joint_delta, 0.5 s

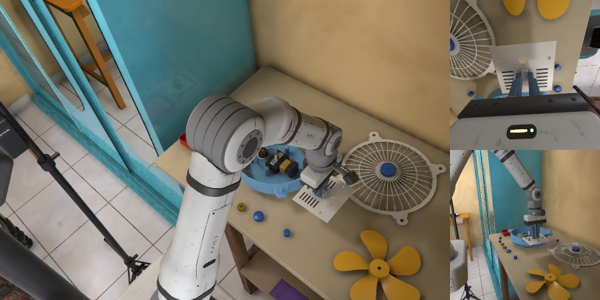R joints -1 26 117 0 37 90, 526 7 124, 1 0 -100, -100 0 -1, 13. Torso joints 521. Camera 20 -334 1095, 36 51 -78, 68 -72 -16

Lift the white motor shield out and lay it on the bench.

R506604513499384494487
